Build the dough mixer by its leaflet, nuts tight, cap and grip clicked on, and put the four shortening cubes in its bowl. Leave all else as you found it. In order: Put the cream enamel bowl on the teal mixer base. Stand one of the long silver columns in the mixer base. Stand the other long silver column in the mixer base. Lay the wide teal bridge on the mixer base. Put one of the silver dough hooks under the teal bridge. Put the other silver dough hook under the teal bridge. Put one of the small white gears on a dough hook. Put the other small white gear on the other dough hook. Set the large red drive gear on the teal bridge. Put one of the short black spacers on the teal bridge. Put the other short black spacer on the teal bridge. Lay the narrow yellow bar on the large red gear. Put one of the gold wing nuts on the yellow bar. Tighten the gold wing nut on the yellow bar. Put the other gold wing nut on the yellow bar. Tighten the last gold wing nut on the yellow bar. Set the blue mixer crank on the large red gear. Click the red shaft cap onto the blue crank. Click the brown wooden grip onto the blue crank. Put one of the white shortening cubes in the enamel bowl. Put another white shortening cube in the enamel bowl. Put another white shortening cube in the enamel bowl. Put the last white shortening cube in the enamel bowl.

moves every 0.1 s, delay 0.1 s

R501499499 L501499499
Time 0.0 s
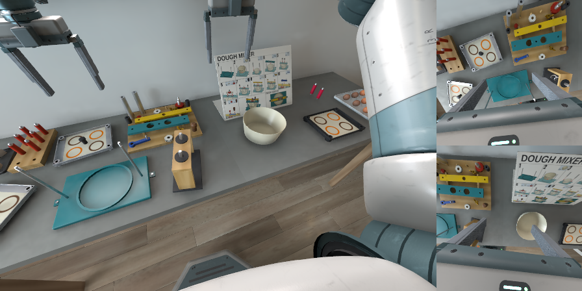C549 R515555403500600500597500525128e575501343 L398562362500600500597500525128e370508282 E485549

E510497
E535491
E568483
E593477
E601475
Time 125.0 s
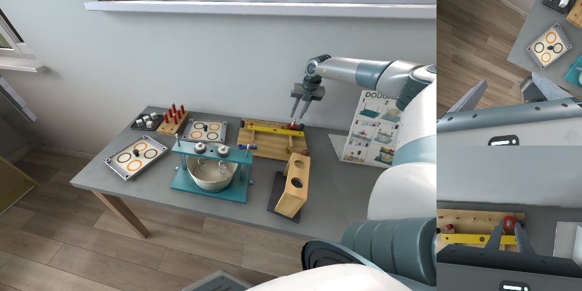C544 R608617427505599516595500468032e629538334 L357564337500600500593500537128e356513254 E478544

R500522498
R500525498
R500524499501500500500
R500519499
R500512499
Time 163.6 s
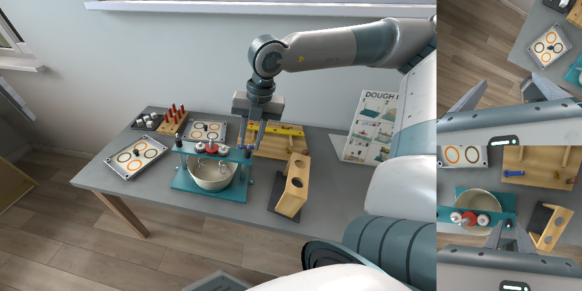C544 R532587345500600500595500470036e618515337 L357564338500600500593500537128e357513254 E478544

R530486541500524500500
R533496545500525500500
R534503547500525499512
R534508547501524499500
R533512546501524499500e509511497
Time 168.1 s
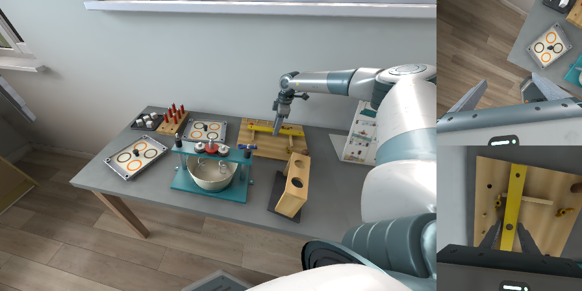C544 R581633415500600500478500402048e619541342 L357564337500600500593500537128e357513253 E478544

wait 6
R499499498
hold
hold
hold
R499492499
R499483498
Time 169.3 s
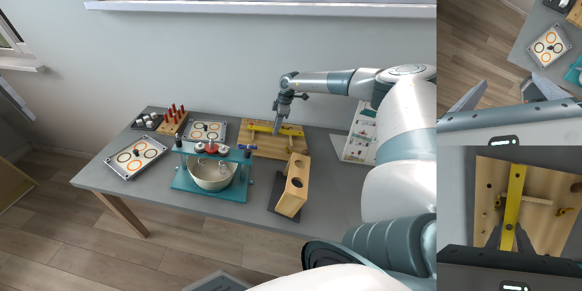C544 R581633415500600500478500402033e619541342 L357564337500600500593500537128e357513254 E478544

R497468497
R493455493
R482447485
R471446476
R462449468e500476495
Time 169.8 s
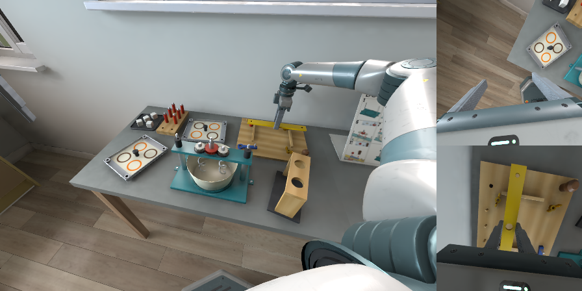C544 R578619413500600500478500402033e621534340 L357563337500600500593500537128e357513253 E478544

R457453464e498476496
R454456461e495477498
R453459460e492478500
R452460459e488478502
R452460459e485477503
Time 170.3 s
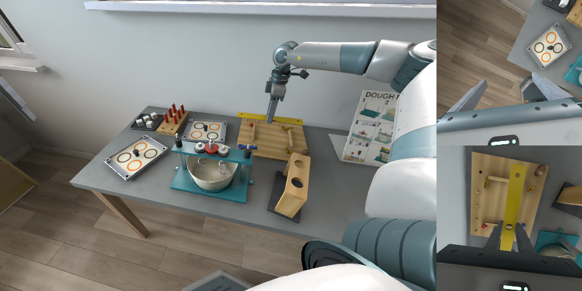C544 R560601398500600501478501402033e620525338 L357564337500600500593500537128e357513253 E478544

R451461459e482476504
R451462458
R451463458
R451464458
R450466457e470472506
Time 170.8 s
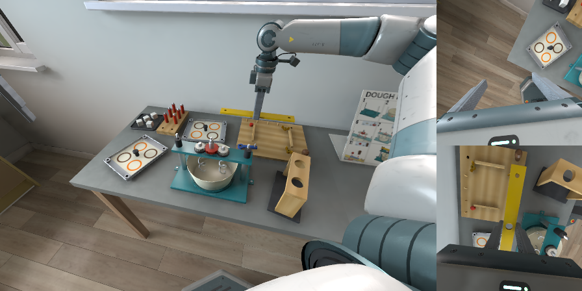C544 R539585382500600500478500402033e613514339 L357563337500600500593500537128e357513254 E478544

R449468457e466471506
R448473456e463471506
R446478455e460474507
R445485454e457477508
R446493454e454480508
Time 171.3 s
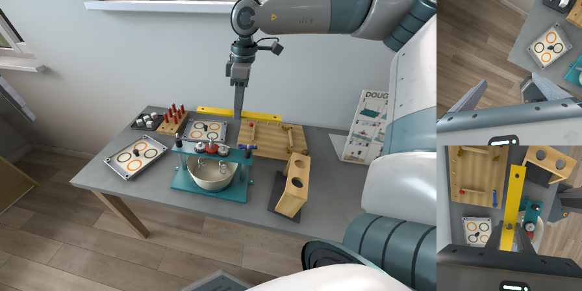C544 R518574364500600500478500402033e598502342 L357564337500600500593500537128e357513254 E478544

R452505459e457487509
R460516466e462494509
R474527477
R486533487
R496531494
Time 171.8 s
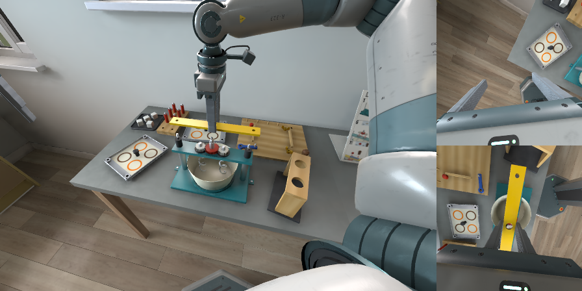C544 R500579350501600500478500402033e584500345 L357564337500600500593500537128e357513254 E478544

R500524497
R501513498
hold
hold
hold
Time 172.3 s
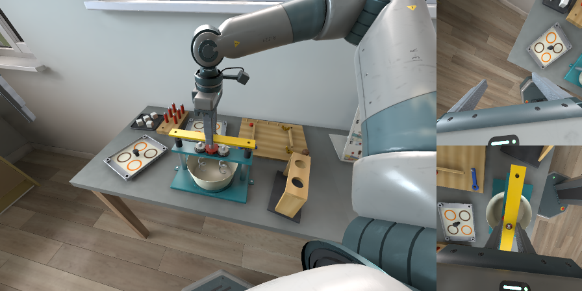C544 R499587349500600500478500402033e583503347 L357563337500600500593500537128e357513254 E478544

hold
hold
hold
hold
R502499500
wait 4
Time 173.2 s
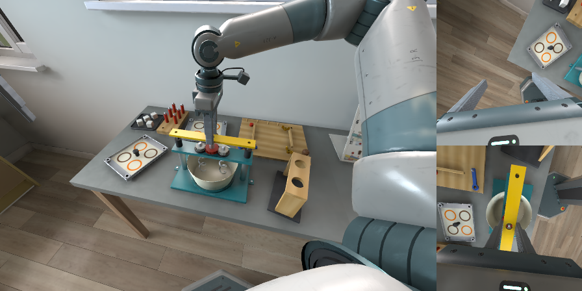C544 R500587349500600500478500402033e584503347 L357563337500600500593500537128e357513254 E478544

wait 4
R502499499
R502500499
R502502499
R501504499
R501505499
R501506499
R501506499
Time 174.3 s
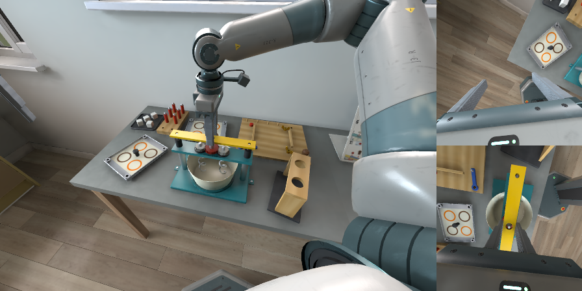C544 R500589349500600500478500402033e584504348 L357563337500600500593500537128e357513254 E478544

R501505499
R501505499
R501505499
R501506499
hold
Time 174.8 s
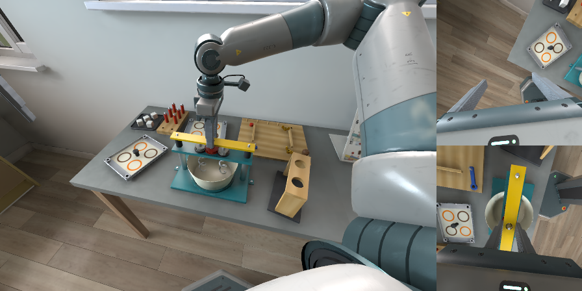C544 R500591349498600500478500402033e584506348 L357563337500600500593500537128e357513254 E478544

R501504500
R501499500500500500500
R501499500500500499500
hold
hold
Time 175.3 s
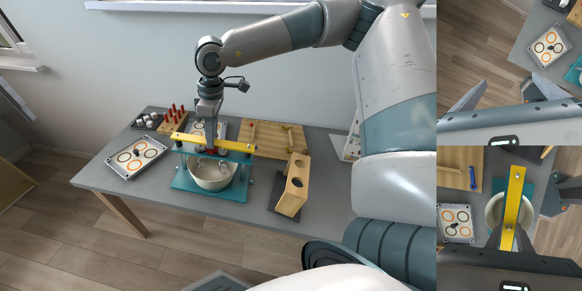C544 R500592349499600500478500402033e584506348 L357564337500600500593500537128e357513254 E478544

hold
hold
hold
R502499499500500499500
hold
R502499498
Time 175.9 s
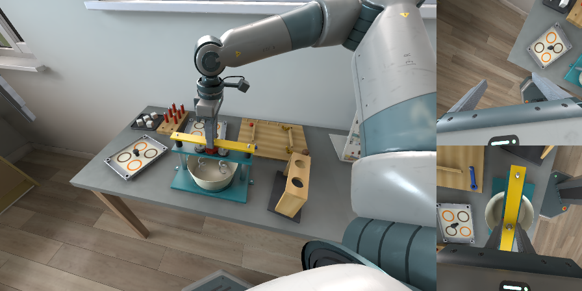C544 R500591349500600500478500402033e584505348 L357563337500600500593500537128e357513254 E478544

hold
R501501498
hold
R502502499
hold
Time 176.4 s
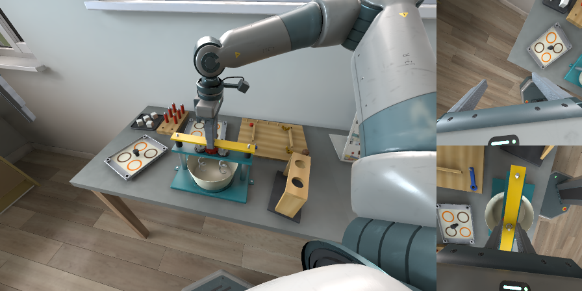C544 R500592349500600501478501402033e583506348 L357563337500600500593500537128e357513254 E478544

hold
hold
R501499499500500501512
R501500499
R501500499
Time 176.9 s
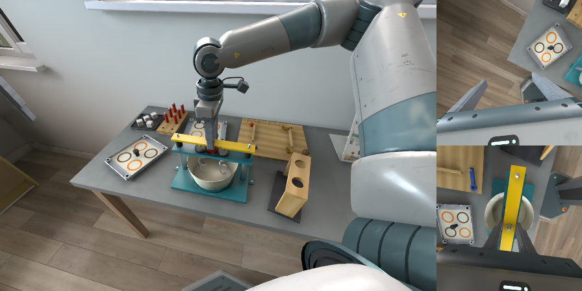C544 R500592349500600500478500402045e583506349 L357563337500600500593500537128e357513254 E478544

hold
hold
R501493499
R502486499500499500500
R506475501500493500500
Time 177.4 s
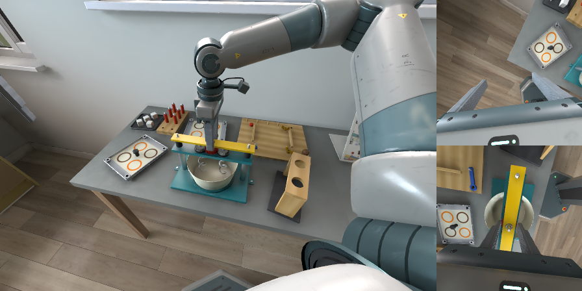C544 R500592349500600500478500402045e584505348 L357563337500600500593500537128e357513254 E478544

R512468503500487500500
R524470507500481500500
R534477511500478500500e533504491
R542486513500476500500e540510490
R546493514500476500500e541515490
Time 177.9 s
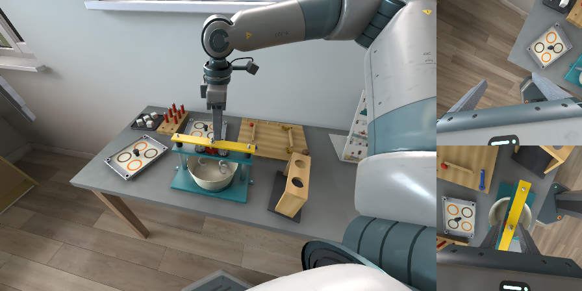C544 R508581352500600500500500400045e595505345 L357563337500600500593500537128e357513254 E478544

R548500515500476499500e541520491
R547504515500476499486e540522491
R547508515500476499500e538523490
R546510515500476500500e537523488
R546513515500476500500
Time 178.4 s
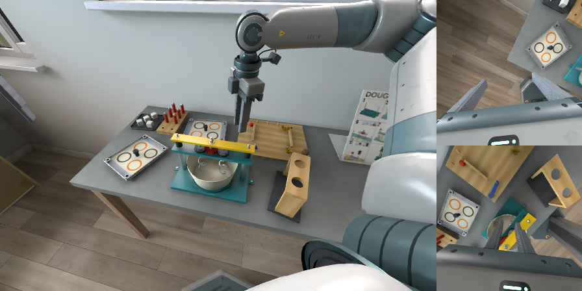C544 R527582358500600500534500406031e613514339 L357563337500600500593500537128e357513254 E478544

R545514515500475500500
R545516514500475499500
R544517514501476499500
R544518514501476499500
R543518514501476499500e526521484
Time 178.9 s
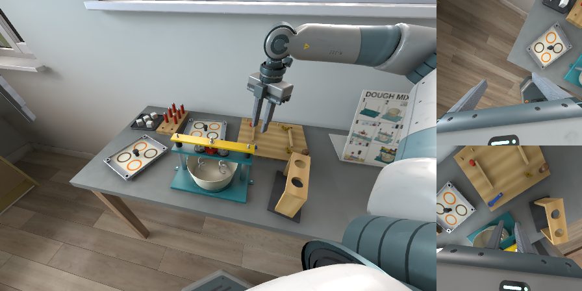C544 R546588365500600500565500424031e627525333 L357563337500600500593500537128e357513254 E478544

R543519513500476499500e524519484
R542520513500475500500e523518483
R542522513500475500500
R541523513500476500500
R541524513501476499500
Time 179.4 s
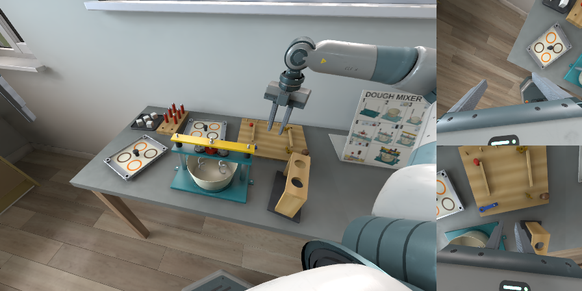C544 R564597371499600500587500451031e637534325 L357563338500600500593500537128e357513254 E478544

R540524513501476499500
R539525513501475499500
R538527512500476499500
R536531511500476500500
R532534510500476500500
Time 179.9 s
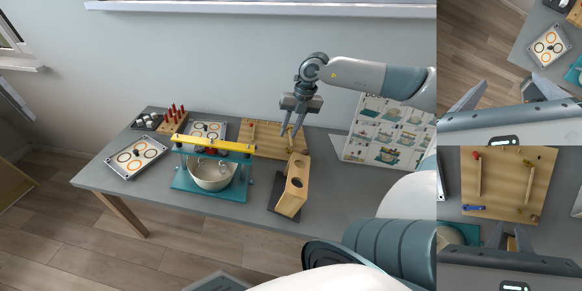C544 R580608377500600500599500484031e644541319 L357563338500600500593500537128e357513254 E478544

R524537507501477500500
R517537505501480499500
R508531502501487499500
R504522500
R501512499
